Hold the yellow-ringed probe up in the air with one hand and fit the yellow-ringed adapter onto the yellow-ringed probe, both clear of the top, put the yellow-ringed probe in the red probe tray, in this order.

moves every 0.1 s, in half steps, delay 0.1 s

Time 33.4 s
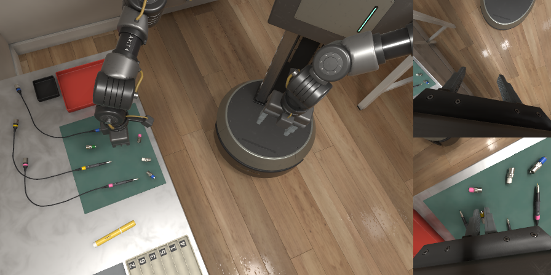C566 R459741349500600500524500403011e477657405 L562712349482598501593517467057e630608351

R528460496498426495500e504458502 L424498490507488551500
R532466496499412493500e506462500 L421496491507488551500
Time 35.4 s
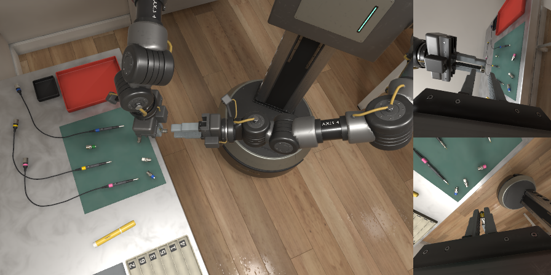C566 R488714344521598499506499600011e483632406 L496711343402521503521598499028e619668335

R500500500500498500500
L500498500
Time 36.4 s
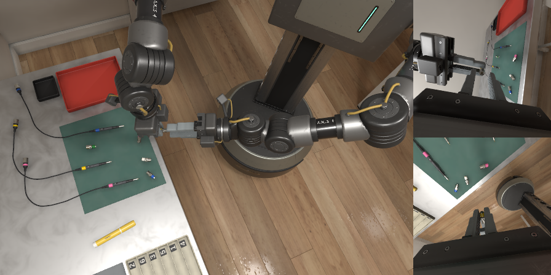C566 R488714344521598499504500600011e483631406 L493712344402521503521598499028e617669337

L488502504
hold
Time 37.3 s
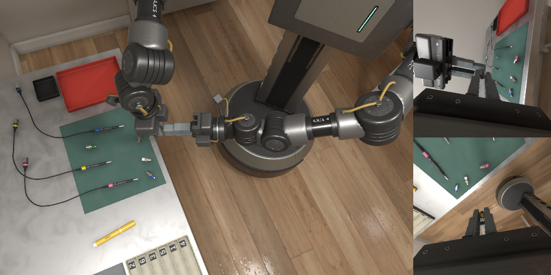C566 R488714344521598499504500600011e483631406 L491712345402521503521598499011e616670338

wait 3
R500500500500500500514
hold
hold
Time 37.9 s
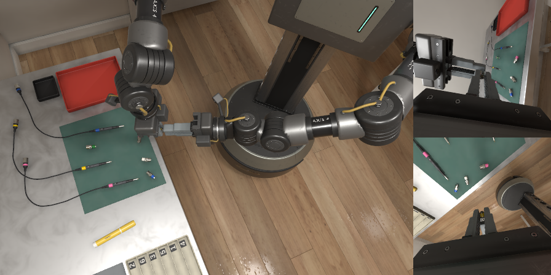C566 R488714344521598499504500600011e483631406 L491712345402521503521598499011e616670338

hold
hold
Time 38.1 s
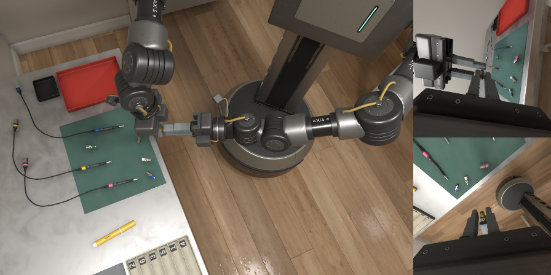C566 R488714344521598500504500600024e483631406 L491712345402521503521598499011e616670338

hold
R496500500
R489502500
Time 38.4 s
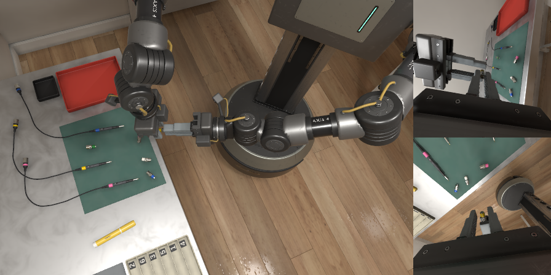C566 R487714344521598499504500600025e483632406 L491712345402521503521598499011e616670338

R470508498499498502500
R450516496500496506500
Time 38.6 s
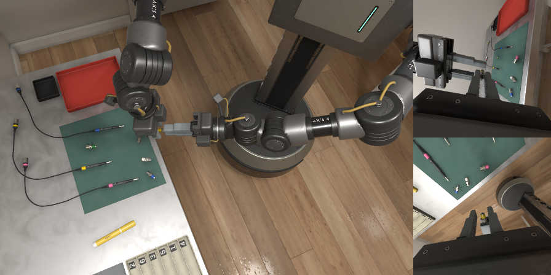C566 R485714344521598499503500600025e483632406 L491712345402521503521598499011e616670338

R429526488496492514500
R418536479494488524500e509532473
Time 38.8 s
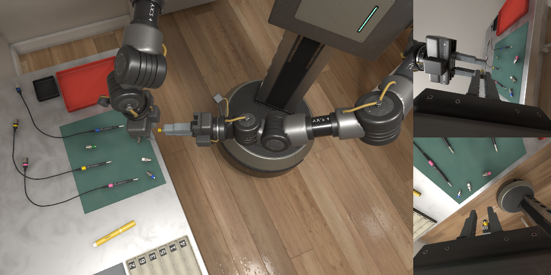C566 R479717343517599499501501600025e484633404 L491712345402521503521598499011e616670338

R410542471492482529500e510540470
R405546467492480534500e513552464
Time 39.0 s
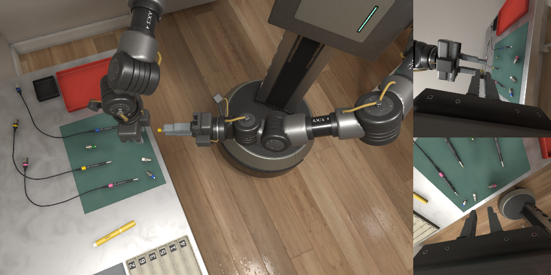C566 R470721341508600497495503600025e485637401 L491712345402521503521598499011e616670338

R402546465493478536500e515556463
R403546464495478539500e519562460
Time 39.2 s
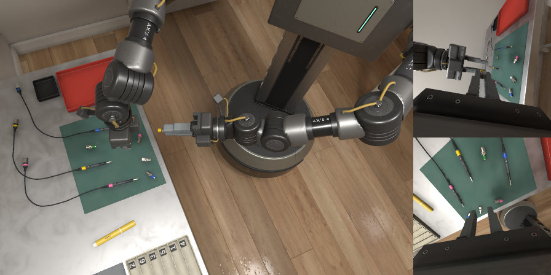C566 R461725337497600496488504599025e487643397 L491712345402521503521598499011e616670338

R404548464497480538500e524570458
R410548467498480536500e529576458
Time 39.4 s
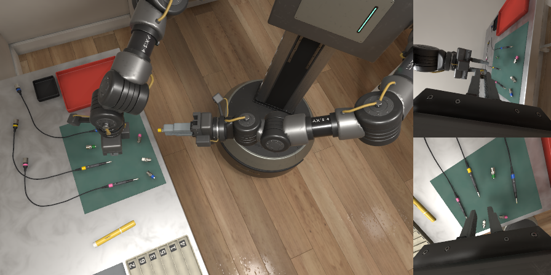C566 R451730334485599494480503598025e489649393 L491712345402521503521598499011e616670338

R425552473498484530500e526576463
R446554479499488523500e524568473
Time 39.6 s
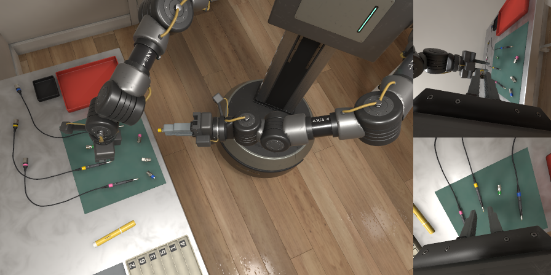C566 R445733332478597493476502597025e491653391 L491712345402521503521598499011e616670338

R469550487498494514500
R486538492
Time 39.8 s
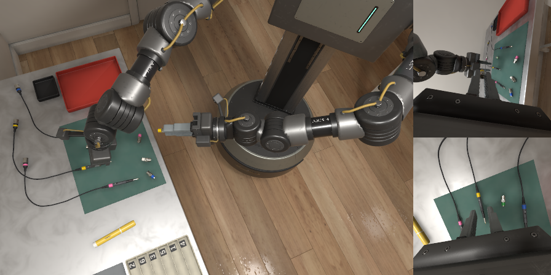C566 R440740330471595492472500596025e494663387 L491712345402521503521598499011e616670338

R496522498
hold
